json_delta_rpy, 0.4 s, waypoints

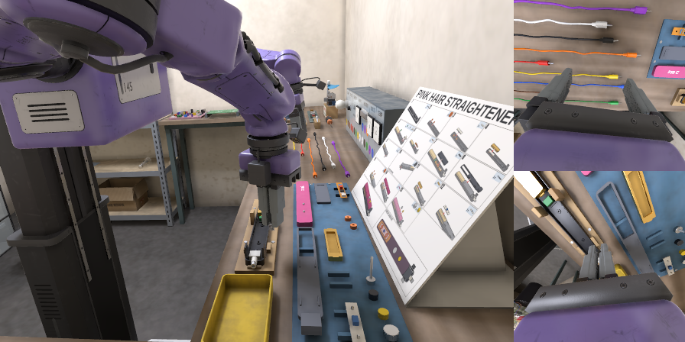R 387 -127 80, 0 1 -100, 90 -43 0, 9. L 456 386 121, 16 -2 -99, -15 -99 0, 94. Base. Camera 423 -661 348, -10 94 -32, 99 9 -7

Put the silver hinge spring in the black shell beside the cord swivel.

{"right": {"position": {"x": -30.4, "y": -3.5, "z": -9.1}, "rotation": {"roll": -0.4, "pitch": 0.4, "yaw": 20.5}, "grip": 0.00}}
